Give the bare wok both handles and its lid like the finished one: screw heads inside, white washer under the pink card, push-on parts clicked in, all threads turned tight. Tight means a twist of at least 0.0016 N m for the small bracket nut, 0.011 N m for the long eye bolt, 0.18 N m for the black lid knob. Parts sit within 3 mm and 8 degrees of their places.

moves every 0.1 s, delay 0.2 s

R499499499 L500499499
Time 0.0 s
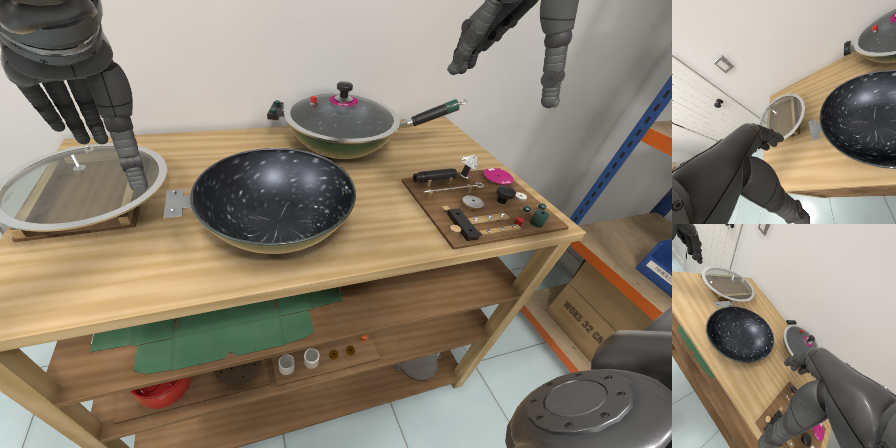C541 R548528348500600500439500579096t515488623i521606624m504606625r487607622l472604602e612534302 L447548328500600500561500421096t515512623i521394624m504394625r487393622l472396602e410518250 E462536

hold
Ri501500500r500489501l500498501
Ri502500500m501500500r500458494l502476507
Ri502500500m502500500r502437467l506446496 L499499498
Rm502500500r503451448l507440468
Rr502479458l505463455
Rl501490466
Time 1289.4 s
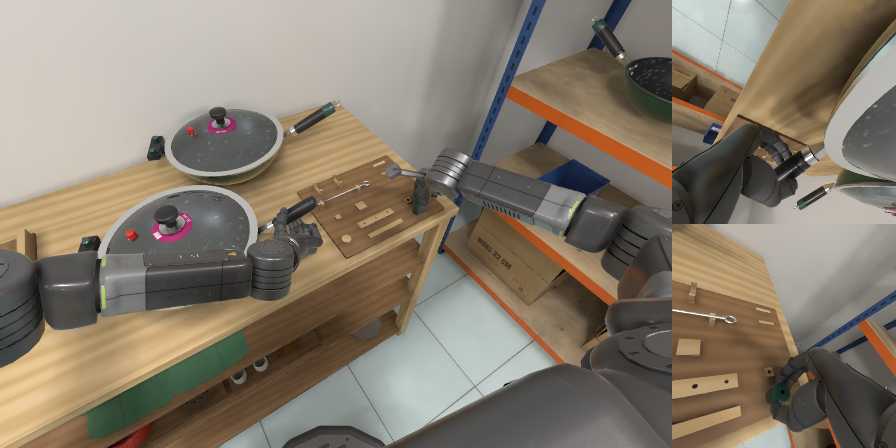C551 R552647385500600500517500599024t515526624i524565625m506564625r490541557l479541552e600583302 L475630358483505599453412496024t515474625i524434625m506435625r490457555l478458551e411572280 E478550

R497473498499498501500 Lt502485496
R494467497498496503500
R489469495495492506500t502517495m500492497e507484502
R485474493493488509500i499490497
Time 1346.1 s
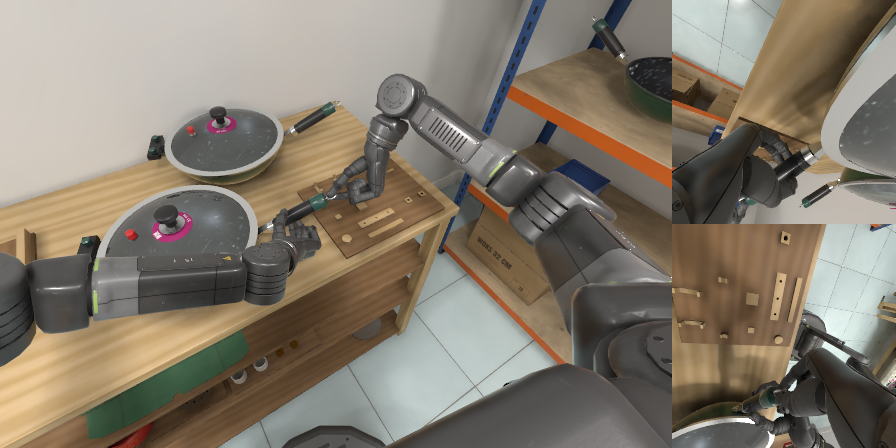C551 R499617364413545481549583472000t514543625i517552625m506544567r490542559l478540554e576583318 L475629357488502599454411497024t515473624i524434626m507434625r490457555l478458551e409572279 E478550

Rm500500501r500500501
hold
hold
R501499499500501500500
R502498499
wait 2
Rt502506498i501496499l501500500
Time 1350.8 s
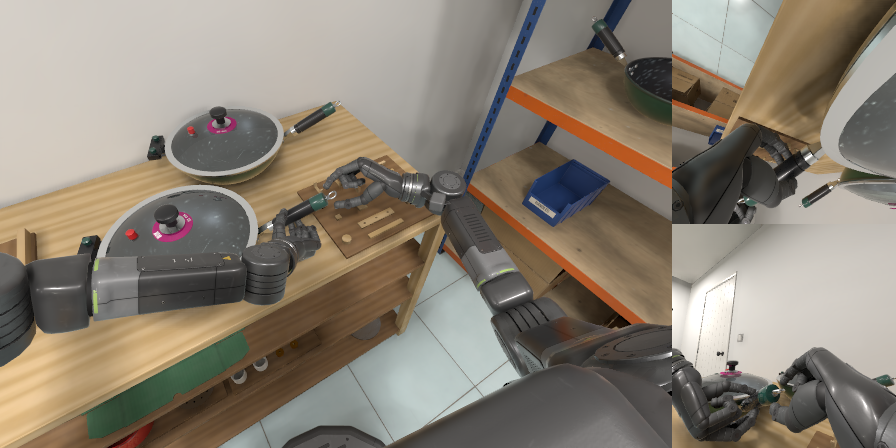C551 R499618365412545482452425545017t515525624i515569625m507544574r490541566l479539560e571617289 L475629357488502599454411497024t515473624i524434626m507434625r490457555l478458551e409572279 E478550

R500499498502499500500
hold
hold
hold
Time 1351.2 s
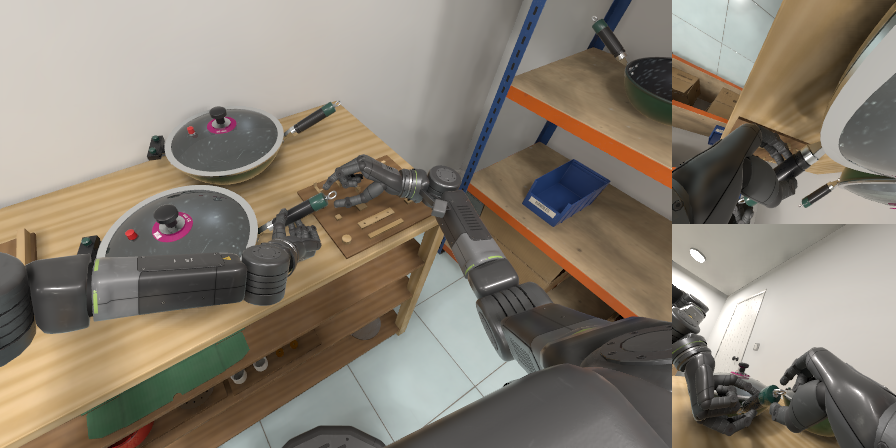C551 R499617364412545482452417528017t515525624i515569625m507544574r490541566l479539560e566615294 L475629357488502599454411496024t515473624i524434626m507434625r490457555l478458551e409572279 E478550

hold
hold
R500499499
hold
hold
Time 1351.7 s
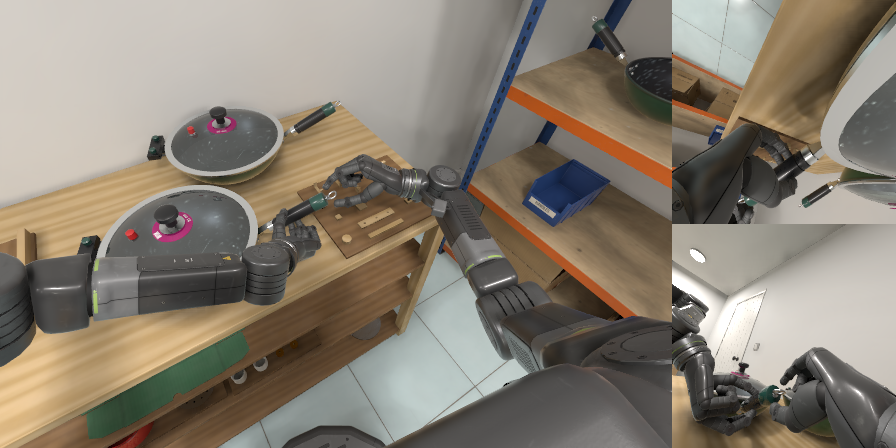C551 R499617364412545482452417528017t515525624i515569625m507544574r490541566l479539560e566615294 L475629357488502599454411496024t515473624i524434626m507434625r490457555l478458551e409572279 E478550

Ri500499500
R499499498t500505500i500495500
hold
Rt500505500i500495500
Rt500504500i500495500
Rt499504500i500495500
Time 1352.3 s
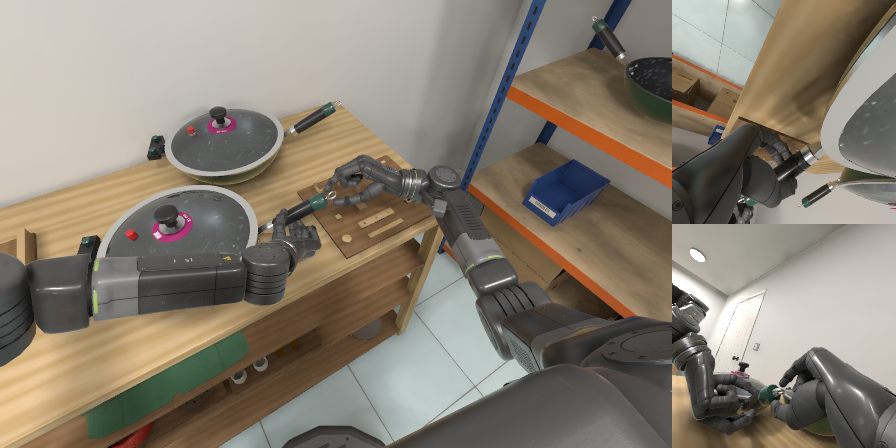C551 R499618364412545482452417528010t515529624i516564626m507544574r490541566l479539560e566615294 L475629357488502599454411496024t515473624i524434626m507434625r490457555l478458551e409572279 E478550

Rt499504500i500494500
Rt500504500i501494500
Rt500504500i501494500
Rt500505500i501494500
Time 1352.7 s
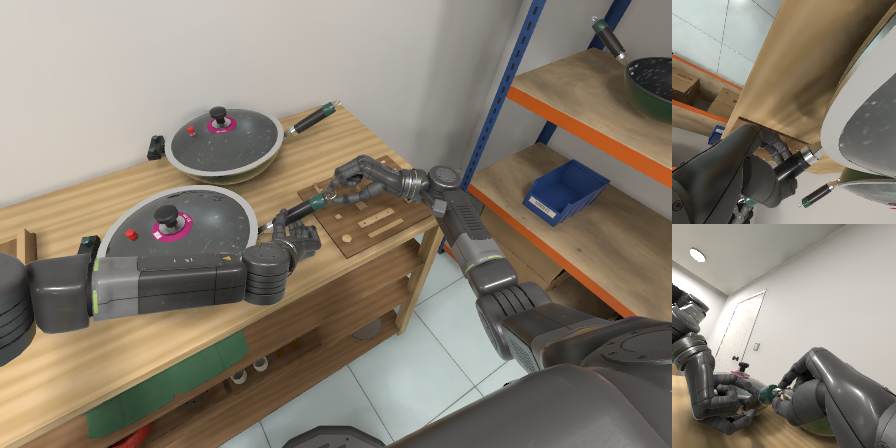C551 R499618364412545482452417528002t515534624i516558626m507544574r490541566l479539560e566615294 L475629357488502599454411496024t515473624i524434626m507434625r490457555l478458551e409572279 E478550

Rt500505500i500498499
Rt500505500
Rt500505500i500501500
Rt501503499i501494499m500500499
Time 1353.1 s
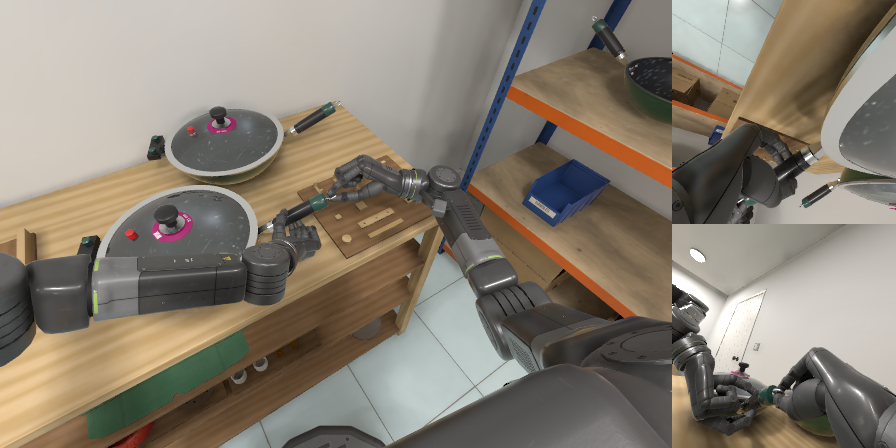C551 R499618364412545482452417528000t515539625i516553626m507544574r490541566l479539560e566615294 L475629357488502599454411497024t515473624i524434626m507434625r490457555l478458551e409572279 E478550

Rm500500497r500500497l500500498
Rt500502498i501493498
Rt500504499m500500497r500500497l500500497
R500499498488506497500t500504499m500500497r500501498
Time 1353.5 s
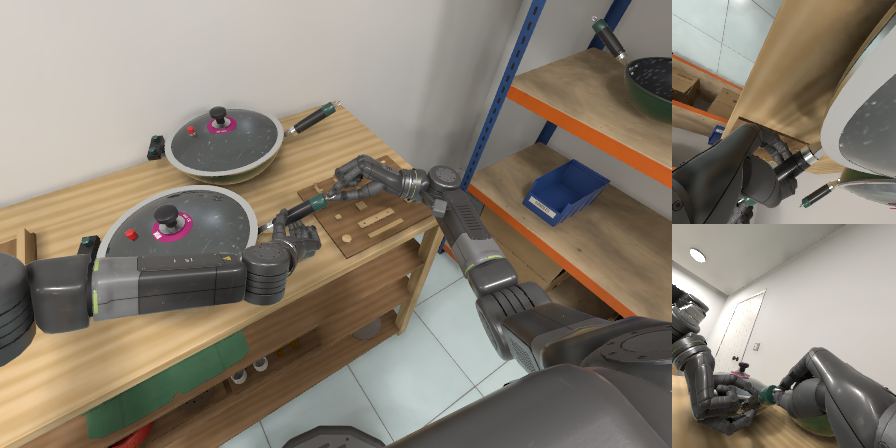C551 R499618364412545482452417528000t516541624i517551625m507544572r490541564l479539558e566615294 L475629357488502599454411497024t515473624i524434626m507434625r490457555l478458551e409572279 E478550

R500499498469516493500r500501498l500501498
R500499498459521490500m500500498
R500498498458522491500t500505498r500500499l500501499e549489483
R499498499462521492500t501506498i501494498m500500498r500500498l500500499e561468500
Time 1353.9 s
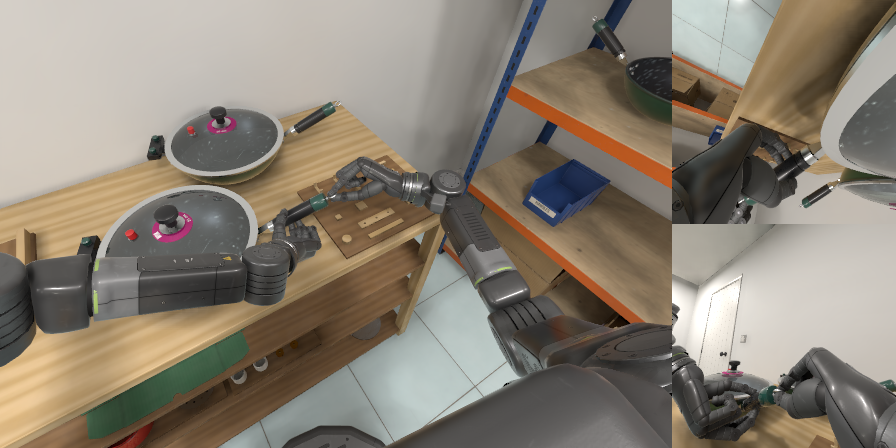C551 R499618364413545482453432557000t515541624i517551625m507544569r490541561l479540556e570617289 L475629357488502599454411497024t515473624i524434626m507434625r490457555l478458551e409572279 E478550

R499499498468517493500i501492498m500500498l500500498e558455513
R499499498474514494500t501507497m500500497r500501498l500501498e545450521
R499500499476513495500t500506498r500501498l501501498
R499499498477512495500t500504499i500497499e524451523
